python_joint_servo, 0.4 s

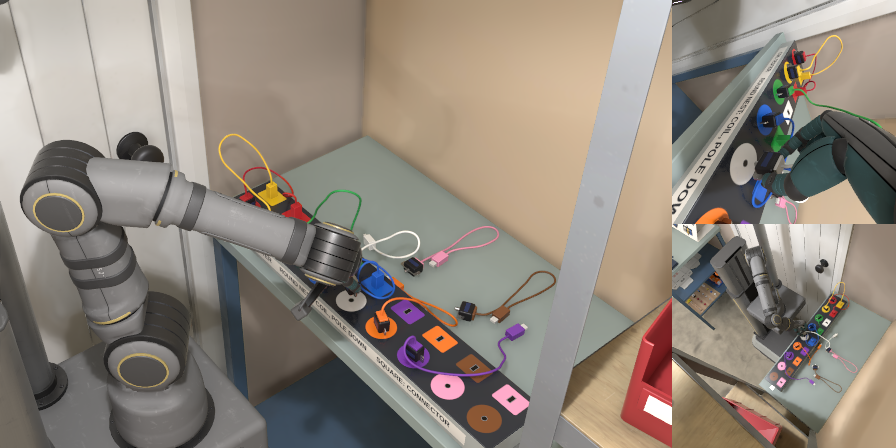R joints 36 -20 -2 135 50 67 -146, 350 -65 942, 48 -11 -87, 25 97 1, 10, tips 13 24 104, 12 56 105, 6 38 53. Torso joints 432. Base. Camera -251 -778 1838, 48 59 -65, 78 -62 1
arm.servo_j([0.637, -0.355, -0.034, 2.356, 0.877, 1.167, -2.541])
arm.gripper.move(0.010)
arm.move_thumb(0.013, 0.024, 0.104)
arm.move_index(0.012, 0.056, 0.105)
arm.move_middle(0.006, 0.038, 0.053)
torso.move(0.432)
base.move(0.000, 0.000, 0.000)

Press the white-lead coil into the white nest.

arm.gripper.move(0.000)
arm.move_thumb(0.014, 0.039, 0.100)
arm.move_index(0.015, 0.042, 0.101)
